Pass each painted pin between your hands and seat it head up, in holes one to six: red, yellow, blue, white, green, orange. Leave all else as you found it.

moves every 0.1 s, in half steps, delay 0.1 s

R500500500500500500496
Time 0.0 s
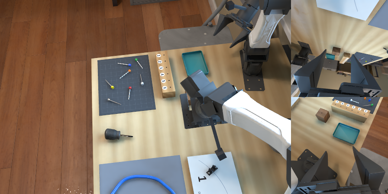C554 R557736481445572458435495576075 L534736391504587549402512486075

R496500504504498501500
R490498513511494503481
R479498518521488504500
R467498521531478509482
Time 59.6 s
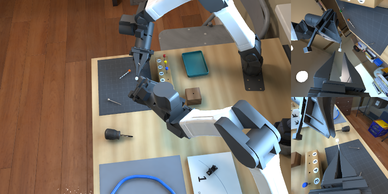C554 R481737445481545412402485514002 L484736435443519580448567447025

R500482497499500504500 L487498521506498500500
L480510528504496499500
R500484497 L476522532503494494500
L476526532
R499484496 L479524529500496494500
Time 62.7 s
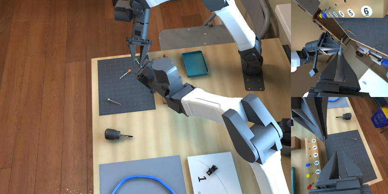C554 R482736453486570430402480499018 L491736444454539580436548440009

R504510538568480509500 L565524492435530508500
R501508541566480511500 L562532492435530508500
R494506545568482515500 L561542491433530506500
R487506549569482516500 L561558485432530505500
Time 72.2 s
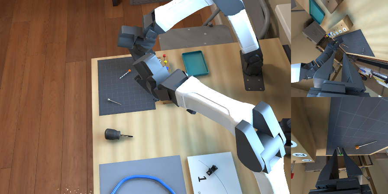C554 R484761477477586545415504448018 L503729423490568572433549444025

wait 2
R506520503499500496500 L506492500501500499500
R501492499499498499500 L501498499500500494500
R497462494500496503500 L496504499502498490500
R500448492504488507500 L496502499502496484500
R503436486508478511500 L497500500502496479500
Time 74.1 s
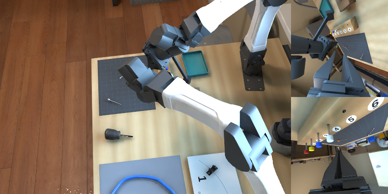C554 R493746458433569526463499407002 L499726423501565576451566444025

R513454428517432531500 L496500501503496472500
R516456428518434530500 L496498501505496473500
R518456429517434531500 L496500501506496472500
R518458429517434531500 L497502500506494472500
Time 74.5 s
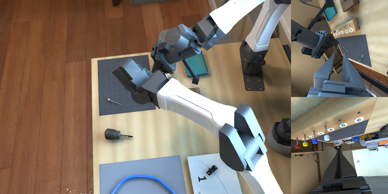C554 R496742450421560511489503401002 L498725424505564577457571444025

R519460431518436533500 L496504501505494470500
R520460429518436533500 L494506503505494470500
R522462431518438533500 L493508507
R520466435517442531500 L494510514504496479500
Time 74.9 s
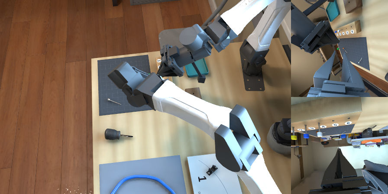C554 R499739442415551493514510402002 L498725424509562578465575444025

R517472446512452527500 L497514523506498486500
R513480459510464521500 L500516534506500492500
R509486472506476514500 L501514533
R504490482
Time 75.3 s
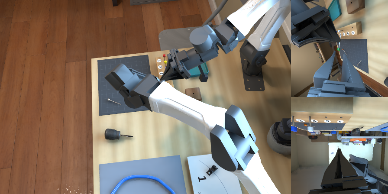C554 R502737436413544479532518407002 L498727425511561579471578444025

hold
hold
R503494494499496504500 L498500516
R503494494 L497502514504502501500
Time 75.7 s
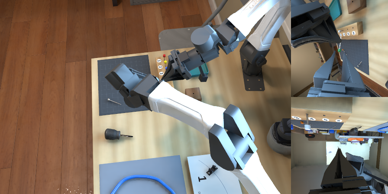C554 R502736434413543477534519408002 L498727427511560579471578445025

L498502513
L498502513503502500500
R501496496 L503506511500502494500
R501496499500498503500 L504512513497500491500
R501496499500500503500 L503520520494500489500
L504532527493498487500
L503536531493498490500
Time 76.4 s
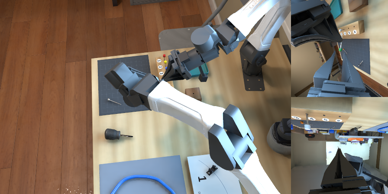C554 R502736435413543477534519408002 L497727428511560579471578445025

R500496500 L501536533496498493500
L500528525497498497500
L496520521499498501481
L493512515500498503500
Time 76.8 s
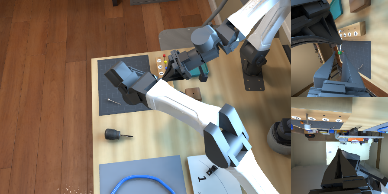C554 R502736435413543477534520408002 L497730431513560579473579444025

hold
hold
hold
hold
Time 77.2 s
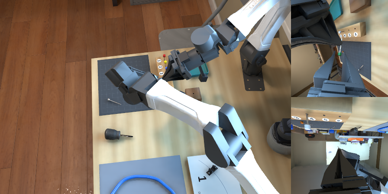C554 R502736435413543477534520408002 L497730432513560579473578444021

hold
hold
R501496499499500501516
L491508511500498503496
hold
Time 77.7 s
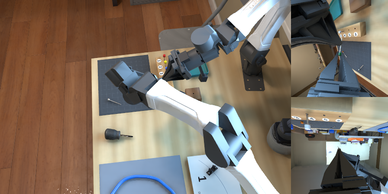C554 R502736435413543477534520408008 L497731432513561579473578444009

hold
R501494499 L494506511
R504486499 L500500506500500506500
R510478499500496497500 L506494503500502508500
R510476507501490493500 L507494501497504520500
R505478517503480486500 L508496503493508532500
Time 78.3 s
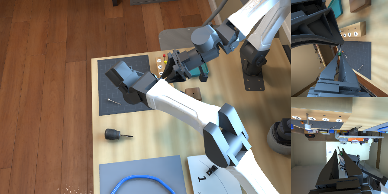C554 R502736435413544477534520408018 L497730431512561579473578444009

R488492525503472477500 L511496503490512547500
R469510536503466472500 L514492503487514558500
R459528541505462465500 L513484504487516566500
R452546539505460459500 L510480507487516572500
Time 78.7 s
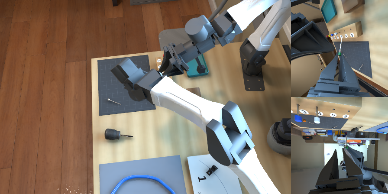C554 R500733440417549473540518410018 L500733432508566575461571441009

R453554541506462458500 L508480509485518573500
R454548542505466459500 L507486510484516575500
R453544546503470460500 L508492511482516573500
R451542550503472460500 L508494514481516572500
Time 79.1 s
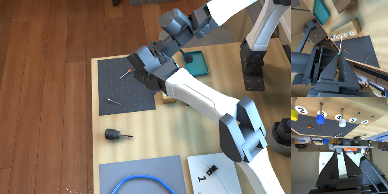C554 R491740447430563466552512416018 L503733433496571570440554441009

R450546552505474459500 L508494517481516572500
R451552553506476458500 L508494520481516572500
R454554553507478456500 L508494523481514569500
R460556553506480455500 L511500526481514566500
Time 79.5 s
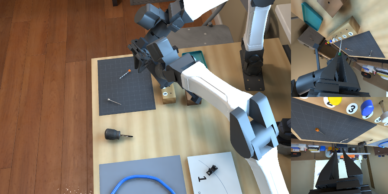C554 R481744455442573463560506420018 L507735436483575564424531443009

R464556552508482453500 L508522528481512555500
R468556548506484455500 L504540530483510542500
R471558542509488460500 L493532532490506530500
R476556535509490469500 L481518535497504520500
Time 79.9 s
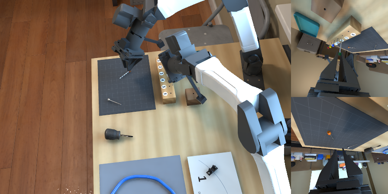C554 R472749462456582463565500424018 L511738440471575560416510447009

R484552524509494477500 L477520531500502511500
R491544517506498486500 L479518527501500507500
L483506522
hold
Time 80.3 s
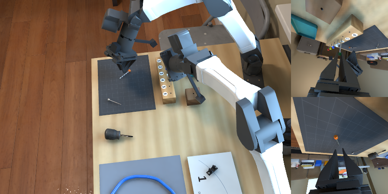C554 R468755464465586464567495426018 L510741442469575559415506448009

R498512510503500497500
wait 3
L491510506500502506500
L496522499497502503500
L494526497497504506500
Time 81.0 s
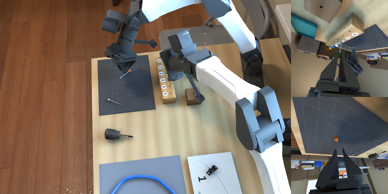C554 R468756464466587464567495425018 L510740443469574559415506448009

L494530497497506506500
L496534496
L496532496
L494524500500504506500
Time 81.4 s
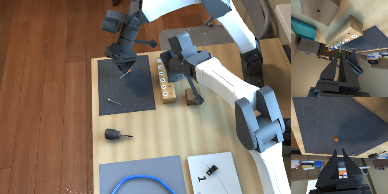C554 R468756464466587464567495425018 L510743442469575559414504449009

L493520504
L496524501
L499526496
L500526494497500500500
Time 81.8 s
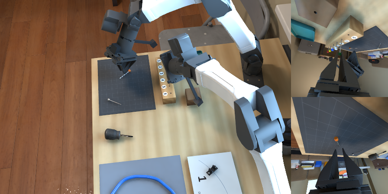C554 R468756464466587464567495425018 L509744443468573560413503450009

L500524494
L500522494
L500520492
hold
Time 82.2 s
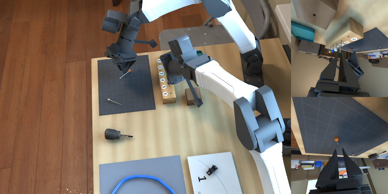C554 R468756464466587464567495425018 L509745443468573560413503450009

hold
hold
hold
R500522500 L499502499504496501500
R500536492500500497500 L494492503511492503500
